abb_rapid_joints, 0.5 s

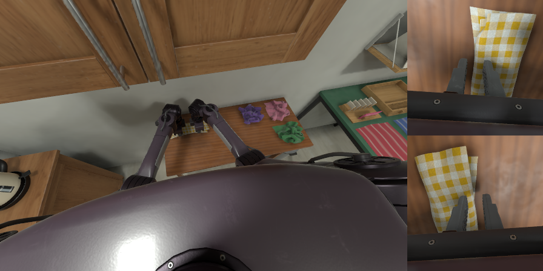R joints 21 -4 -17 64 -28 -84 -45, 523 -64 804, 0 0 -100, -100 0 0, 21. L joints 20 -8 -19 64 1 -85 -70, 526 52 802, 0 0 -100, 100 0 0, 22. Torso joints 837. Base. Head -12 63. Camera 119 -13 1528, 44 -9 -89, -20 -98 0
T_ROB_R: MoveAbsJ [21.2,-3.8,-17.1,63.8,-27.9,-84.2,-44.9], vmax, fine, tool0;
T_ROB_R: g_MoveTo 20.6;
T_ROB_L: MoveAbsJ [19.9,-7.7,-19.4,63.6,0.9,-84.8,-70.0], vmax, fine, tool0;
T_ROB_L: g_MoveTo 22.3;
Set_torso [837.1];
Set_base [0.0,0.0,0.0];
Set_head [-11.5,63.0];

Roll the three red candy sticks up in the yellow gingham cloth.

T_ROB_R: MoveAbsJ [27.8,-4.9,-16.4,55.4,-27.1,-82.5,-46.4], vmax, fine, tool0;
T_ROB_L: MoveAbsJ [25.8,-9.0,-17.5,56.3,0.1,-83.5,-70.4], vmax, fine, tool0;
Set_head [-11.6,63.0];
